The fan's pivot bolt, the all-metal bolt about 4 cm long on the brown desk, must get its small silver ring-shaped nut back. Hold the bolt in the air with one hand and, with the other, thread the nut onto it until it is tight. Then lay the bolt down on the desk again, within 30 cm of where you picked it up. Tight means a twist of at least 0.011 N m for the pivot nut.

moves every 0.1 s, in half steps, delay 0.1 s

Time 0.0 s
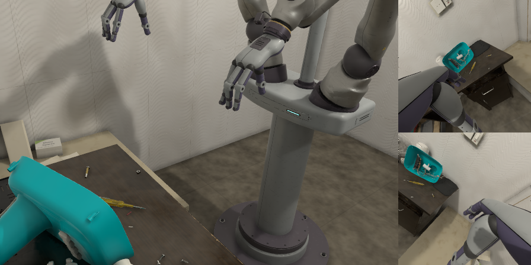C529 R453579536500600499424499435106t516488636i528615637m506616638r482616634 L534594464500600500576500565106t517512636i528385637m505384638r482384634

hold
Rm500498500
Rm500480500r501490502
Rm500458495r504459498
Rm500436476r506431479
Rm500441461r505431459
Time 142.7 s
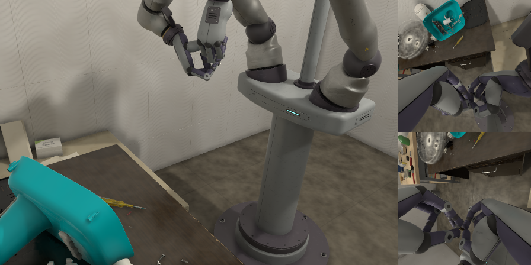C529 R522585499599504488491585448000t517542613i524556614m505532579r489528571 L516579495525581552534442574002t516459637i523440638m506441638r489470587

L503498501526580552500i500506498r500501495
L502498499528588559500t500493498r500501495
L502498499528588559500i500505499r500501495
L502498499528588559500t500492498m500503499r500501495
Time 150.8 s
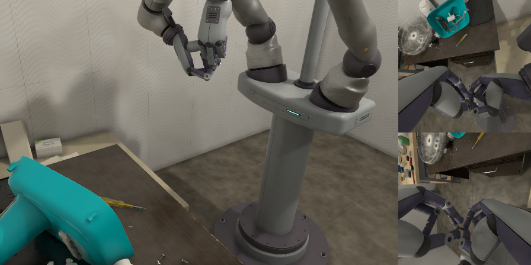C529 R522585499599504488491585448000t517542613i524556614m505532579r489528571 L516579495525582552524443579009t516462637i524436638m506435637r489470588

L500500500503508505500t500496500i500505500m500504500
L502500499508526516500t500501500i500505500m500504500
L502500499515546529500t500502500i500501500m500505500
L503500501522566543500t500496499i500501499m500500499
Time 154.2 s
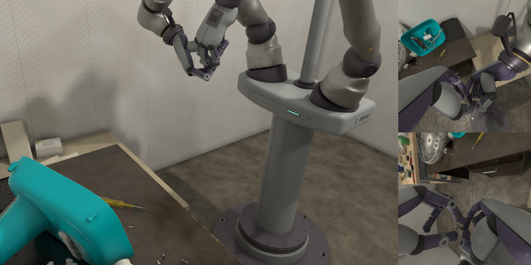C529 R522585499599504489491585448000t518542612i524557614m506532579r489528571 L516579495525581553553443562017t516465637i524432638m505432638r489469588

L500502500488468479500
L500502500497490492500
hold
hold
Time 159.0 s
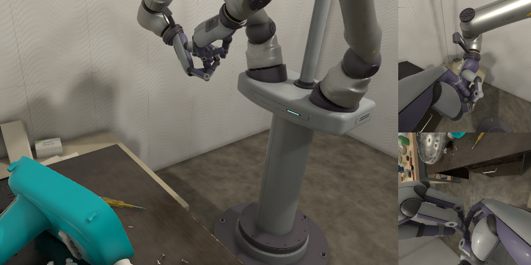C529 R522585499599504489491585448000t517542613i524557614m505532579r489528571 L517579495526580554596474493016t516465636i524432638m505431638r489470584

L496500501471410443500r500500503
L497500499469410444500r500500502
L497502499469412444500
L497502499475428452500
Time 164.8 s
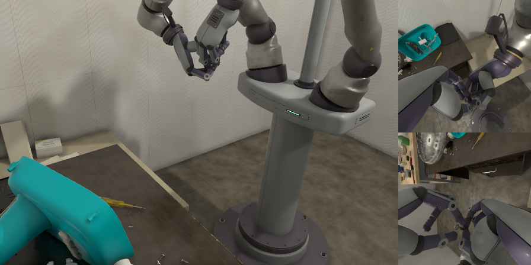C529 R522585499599504489491585448000t518542613i524557614m505532579r489528571 L516579495525581553561444556017t517465637i524432638m505432638r489469587

L500502500484454470500
L498502501493480486500
hold
hold
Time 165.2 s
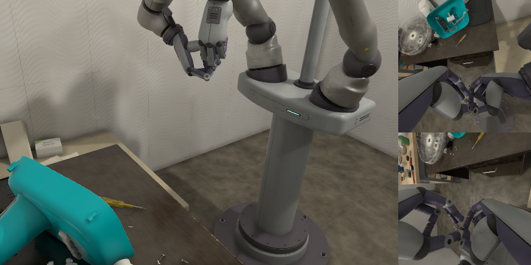C529 R522585499599504488491585448000t518542613i524557614m506532579r489528571 L516580495524582552524443579017t517465637i524432638m506432638r489469588

hold
Lt500496500i500504500m500505500
hold
Lt500496500i500504500m500505500
Lt500496500i500504500m500505500
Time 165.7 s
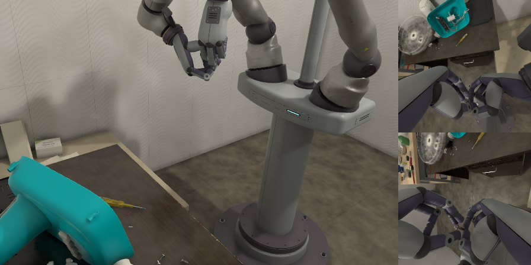C529 R522585499599504488491585448000t518542613i524557614m505532579r489528571 L516580495524582552524443579011t517463637i524435638m506435638r489469588

L500500500501504502500i500504500m500505500
L500500500503508505500t500496500i500504500m500505500
Rt500503497i500499500 L500500500508524516500t500501500i500504500m500501500
Rm500500501 L500500500515546529500i500504500
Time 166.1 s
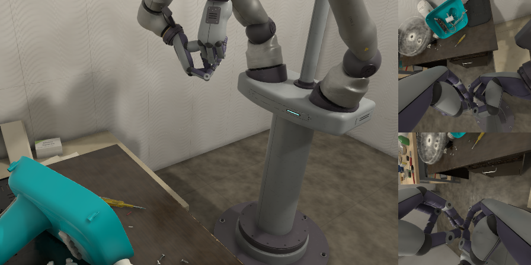C529 R522585499599504488491585448000t518542613i524557614m506532579r489528571 L516580495525582552527443577004t517460637i523439638m506441638r489469588

Rm500500502r500500501 L502500499521566541500t500496499i500501500m500503499r500500499
L503500501526580552500t500491498i500501499m500505498r500501495
L504498499528586559500i500500499m500504498
L502498499528586559500i500503498m500504498r500501495
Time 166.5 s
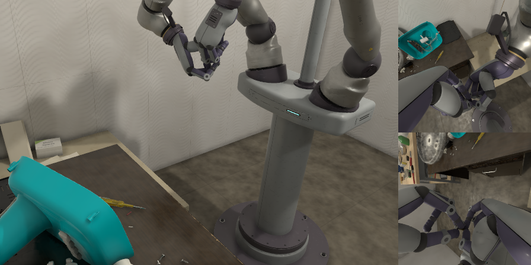C529 R522585499599504488491585448000t517542613i524557614m505532580r489528571 L516580495526581553572447545002t517459637i523440638m505442638r489470587

L502498499528586556500i500505498r500501495
L500498500529588557500m500503499r500501495
L500498500530590559500r500501495
L502500499528586556500r500501495
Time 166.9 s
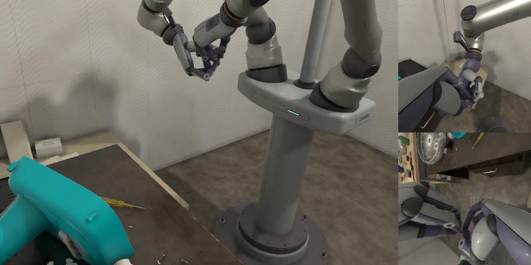C529 R522585499599504488491585448000t517542613i524557614m505532581r489528572 L517579495526581552596482480000t517458637i523440637m506443638r489471580

L502500499524572546500r500501495
L502500499519550531500
L502500499511528517500t499494498i500504499r500500497
Ri500497499r500500499 Lt499495498i500503499m500502499r500499498
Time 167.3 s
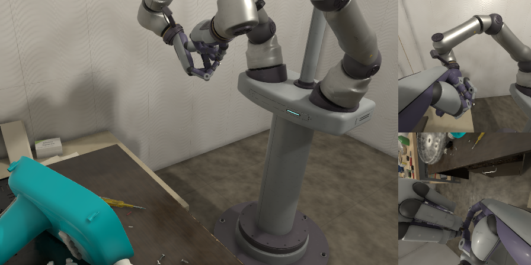C529 R522585499599504488491585448000t517542613i524557614m505532581r489528572 L517579495525581553573520434000t517458637i523440637m506443638r489472574

Rm500500499 Lt499496499r500499501
Rt500504497
Rm500500498 Lt499497499i500502499m500501499
L500500500t500499500i500501500m500501500r500500499
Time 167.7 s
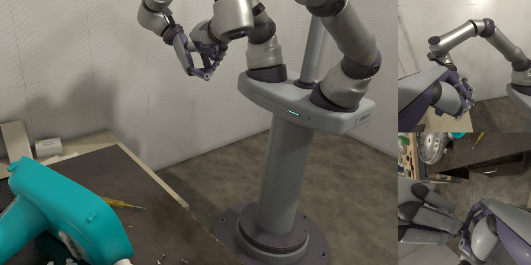C529 R522585499599504488491585448000t517542613i524557614m506532580r489528571 L517579495526581553570522432001t517458637i523440638m506443638r489471574

Lt500500499i500499500m500499500
L500500500499498498500t500501500i500499500m500499500
L500500500497492495500t500502500i500498500m500498500
L500500500493478486500t500503500i500498500m500497500
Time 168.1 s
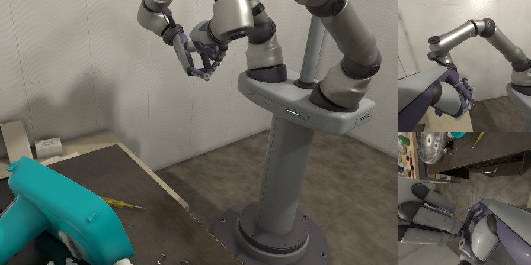C529 R522585499599504489491585448000t517542613i524557614m506532579r489528571 L517579495526581553570522432003t517459637i523438638m506441638r489471573

L498498501488460475500t500506500i501494500m500492500r500500502
L498498501481440462500t500504500i501493500m500489499r500500508
L498500501473422450500t500503500i500496500m500492499r500499510
L499500498472414444500m500498500r500498510
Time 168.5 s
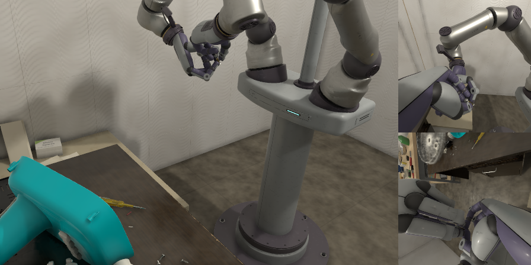C529 R522585499599504489491585448000t517542613i524557614m505532579r489528571 L517579495526580553589501455014t517464637i524433638m506434638r489471576

L498500501472412444500r500498507
L497500499470412445500r500499505
L497500499469412444500
L497500499469412444500r500500502
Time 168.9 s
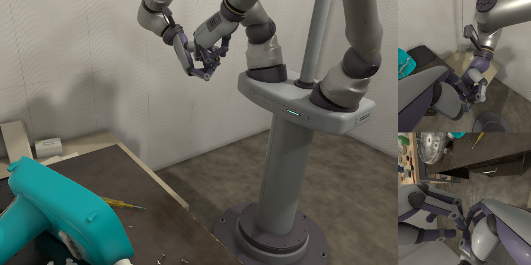C529 R522585499599504489491585448000t517542613i524557614m505532579r489528571 L516580495526581554589459519017t517465637i524432638m505432638r489470586

L497502502470414445500
L497500499475424452500
L499500498481442462500
L500502500489468476500
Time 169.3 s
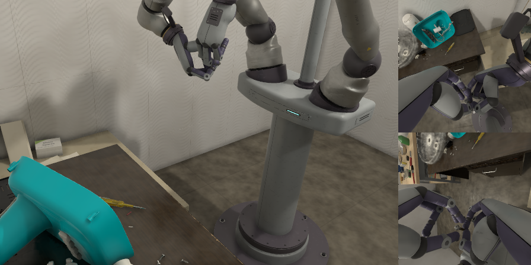C529 R522585499599504489491585448000t517542613i524557614m505532579r489528571 L516580495524582553540442571017t517465637i524432638m506432638r489470588

hold
L500500500499500498500
hold
L500500500500500500500t500498500i500503500m500503500
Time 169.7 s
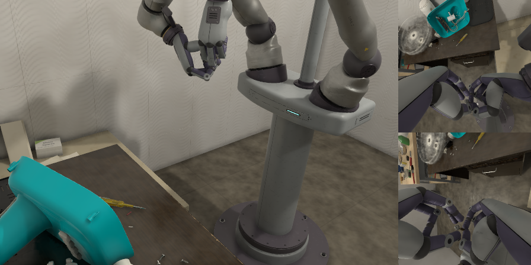C529 R522585499599504488491585448000t517542613i524557614m506532579r489528571 L516580495525582552523443579017t517465637i524432638m505432638r489470588

Lt500496500i500505500m500506500
L500502500t500496500
Lt500496500i500505500m500506500
L500500500501502502500t500496500i500505500m500506500
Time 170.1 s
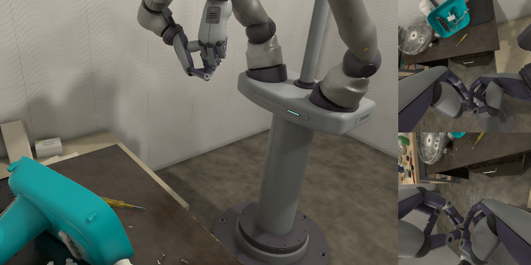C529 R522585499599504488491585448000t517542613i524557614m505532579r489528571 L516580495525582552523443579009t517462637i524436638m506437638r489470588

L500500500501504502500t500501500i500505500m500506500
Rt501503497i500498499m500500501 L500500500503508505500i500505500
L500500500508524516500t500496499i500501500m500501499r500500499
Rm500500502r500500501 L502500499515544529500t500491498i500502499m500502498r500501496
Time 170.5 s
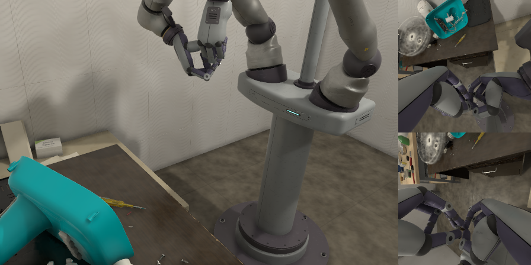C529 R522585499599504488491585448000t517542613i524557614m505532579r489528571 L516580495525582552527443577004t517462637i523441638m505443638r489470588

Rm500500502 L503500501521566541500r500502495
L501498502526582552500i500504498m500504498r500501495
L503498501527586557500r500501495
L502500499528586559500r500501495
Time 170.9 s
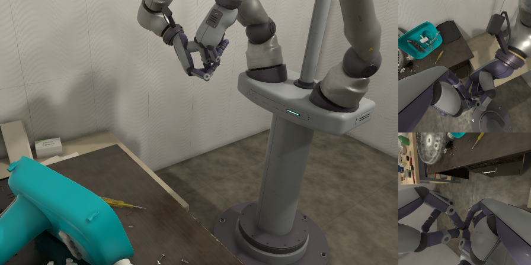C529 R522585499599504488491585448000t517542613i524557614m506532581r489528572 L516580495526581553572447545001t517459637i523440638m505443638r489471583

L502500499529588557500r500501495
L500500500529588557500r500501495
Rm500500499 L502498499529588557500
Rr500500499 L502498499528584556500m500502499r500500496
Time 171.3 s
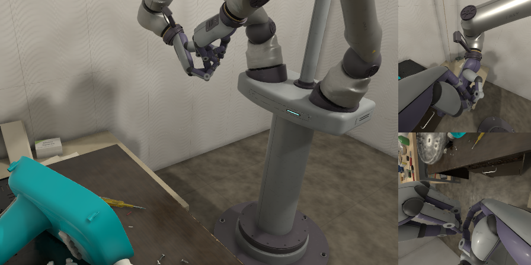C529 R522585499599504488491585448000t517542613i524557614m506532581r489528572 L516580496526581552596482480000t517459637i523441638m505443637r489472577

L502500499524572546500
L502502499520552533500
L502502499511528517500r500499498
hold
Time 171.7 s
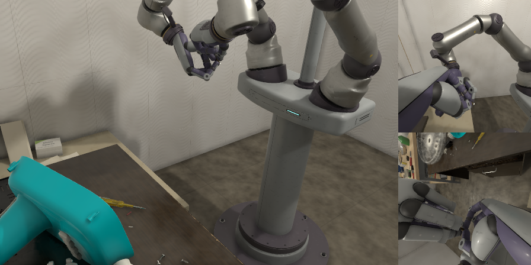C529 R522585499599504488491585448000t518542613i524557614m505532580r489528571 L517580495525581553573520435000t517459637i523441638m505443637r489472574

Lt499496499i500503499m500501500r500499500
Lr500500502
Lt500497499i500502499
Lt500499500i500501500m500501500r500501500
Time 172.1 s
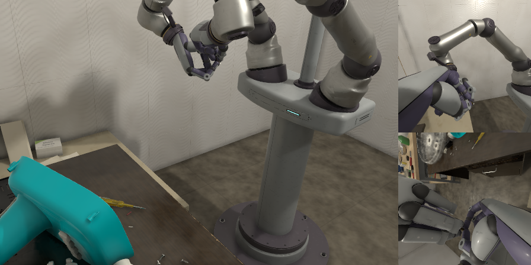C529 R522585499599504489491585448000t517542613i524557614m505532580r489528571 L517580495526581553570522432001t517459637i523441638m506442638r489471573

Lt501500500i500499500m500500499r500500498
L500500500499498498500t501501500i500499500m500499499
L500500500497492495500t500502500i500498500m500498500
L500500500493478486500t500503500i500498500m500497500
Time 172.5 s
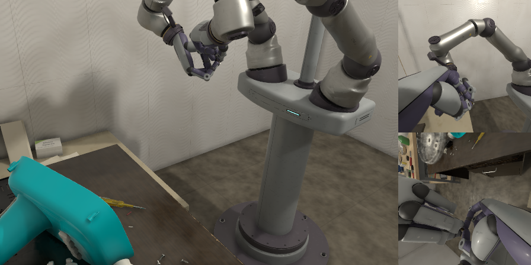C529 R522585499599504488491585448000t517542613i524557614m506532580r489528571 L517580495526581553570522432003t517460637i523439638m506442638r489471572

L498498501489462476500t500506500i501493500m500492500r500500503
L498498501481440462500t500504500i501492500m500490500r500499509
L498500501475422449500r500499512
L500500500472412444500i500498500m500497500r500499511
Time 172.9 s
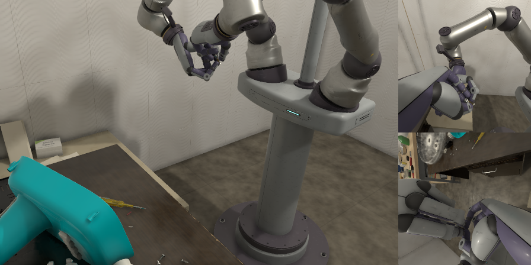C529 R522585499599504488491585448000t517542613i524557614m505532580r489528571 L517580495526581553589502454015t517465637i524433638m506434638r489471575

L497500499471410443500r500499507
L497498499470414445500i500501500m500501500r500499504
L497500502469412444500
L498500501470412445500
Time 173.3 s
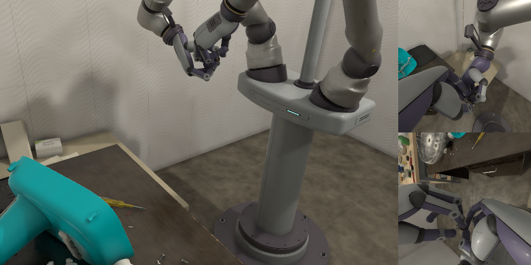C529 R522585499599504489491585448000t517542613i524557614m506532580r489528571 L516580495525581554589459520018t517466637i524431638m506431638r489470587

L497500499472414444500r500500501
L497500499475428452500
L497502499479442461500
L500500500488468479500
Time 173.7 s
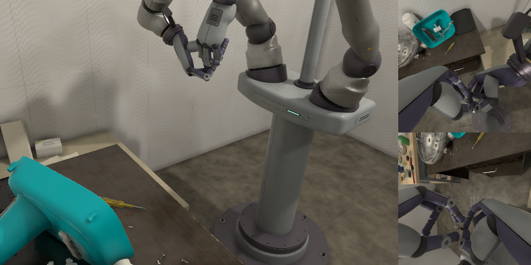C529 R522585499599504489491585448000t517542613i524557614m506532580r489528571 L516580495524581553540442571018t517466637i524431638m505432638r489470588

hold
L500500500499498498500
hold
hold
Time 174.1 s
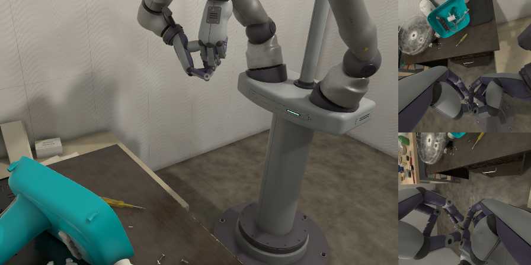C529 R522585499599504488491585448000t517542613i524557614m506532580r489528571 L516580495524582552523443579018t517466637i524431638m506432638r489470588

L500500500502502499500t500497500i500503500m500503500
Lt500494500i500505500m500505500
L500502500i500505500m500505500
Lt499495500i499505500m500505500
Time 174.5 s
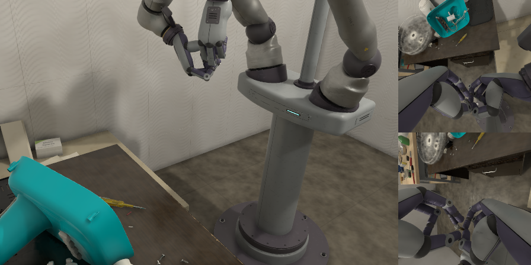C529 R522585499599504488491585448000t517542613i524557614m505532580r489528571 L516580495525582552524443579013t517463637i524434638m506434638r489470588

L500500500501502502500t499495500i499505500m500505500
L500500500502508506500t500497500i499505500m500505500
L500500500507526517500i500504500m500501500
L500500500515546529500t500494498i500501499m500502499r500500499
